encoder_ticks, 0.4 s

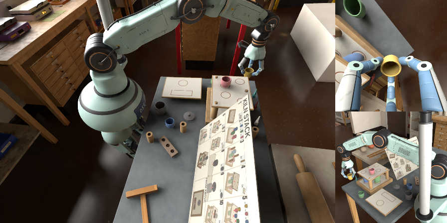R joints -21 60 50 -2 65 5, 628 248 121, 0 0 -100, 96 29 0, 40, tips 0 -28 146, 24 14 146, -24 14 146. Torso joints 312. Base. Camera 386 -554 705, -18 62 -76, 98 18 -9
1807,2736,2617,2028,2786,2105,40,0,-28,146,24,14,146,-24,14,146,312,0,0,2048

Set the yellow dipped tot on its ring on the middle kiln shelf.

1837,2593,2774,2026,2774,2165,25,0,-20,143,12,7,142,-13,8,142,312,0,0,2048
